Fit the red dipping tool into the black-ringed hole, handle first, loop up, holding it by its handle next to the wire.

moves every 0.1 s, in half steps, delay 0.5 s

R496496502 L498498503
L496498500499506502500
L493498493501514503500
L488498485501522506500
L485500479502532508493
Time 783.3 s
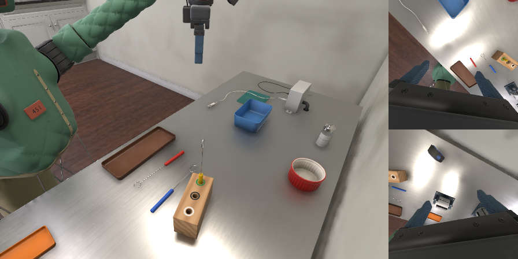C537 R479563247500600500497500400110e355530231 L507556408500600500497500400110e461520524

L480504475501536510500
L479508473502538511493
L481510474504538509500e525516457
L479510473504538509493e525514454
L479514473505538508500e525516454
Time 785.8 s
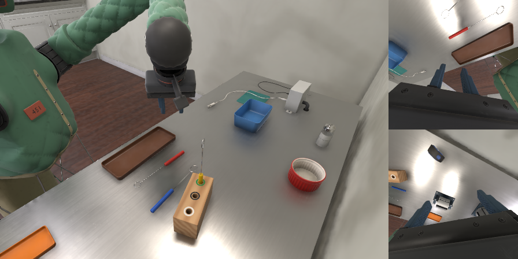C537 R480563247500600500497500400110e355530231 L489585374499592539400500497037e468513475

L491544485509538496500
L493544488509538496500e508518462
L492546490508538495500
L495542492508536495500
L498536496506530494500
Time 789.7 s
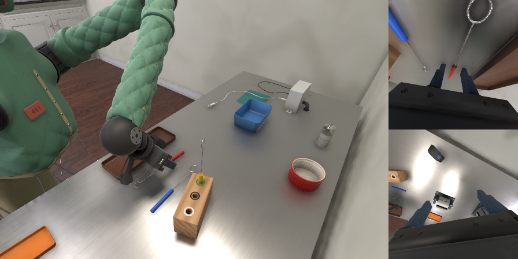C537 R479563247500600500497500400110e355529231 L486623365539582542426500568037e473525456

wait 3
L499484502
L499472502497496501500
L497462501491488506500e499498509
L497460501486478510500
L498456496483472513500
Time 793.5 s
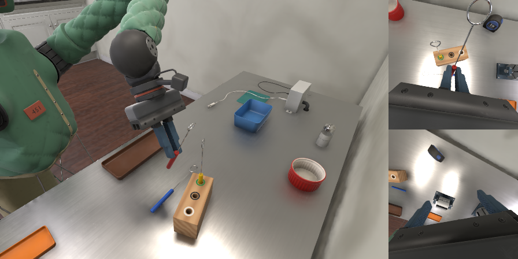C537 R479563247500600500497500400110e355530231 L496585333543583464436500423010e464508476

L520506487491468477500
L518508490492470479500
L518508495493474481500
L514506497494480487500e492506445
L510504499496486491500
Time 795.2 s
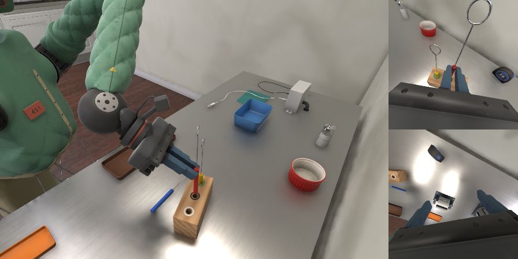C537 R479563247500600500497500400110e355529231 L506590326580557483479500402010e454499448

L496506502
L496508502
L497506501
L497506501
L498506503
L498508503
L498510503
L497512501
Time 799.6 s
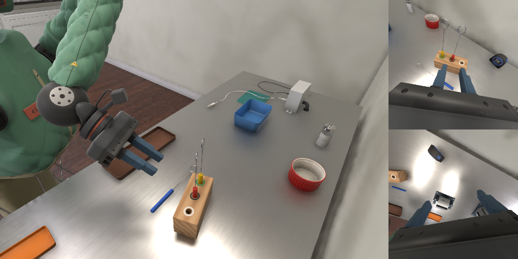C537 R479563247500600500497500400110e356529231 L485588330580558482479499402030e448492449

hold
hold
hold
hold
hold
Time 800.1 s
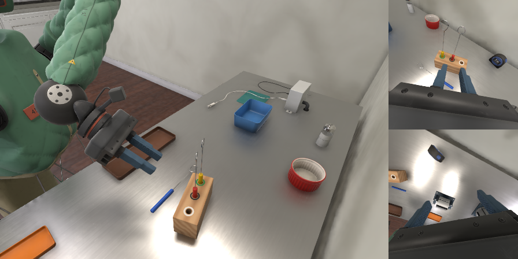C537 R479563247500600500497500400110e356529231 L485588330580558483479499402030e448492449

hold
hold
hold
hold
hold
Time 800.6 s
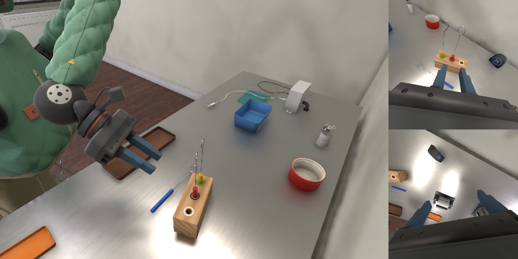C537 R479563247500600500497500400110e356529231 L485588330580558483479499402030e448492449

done
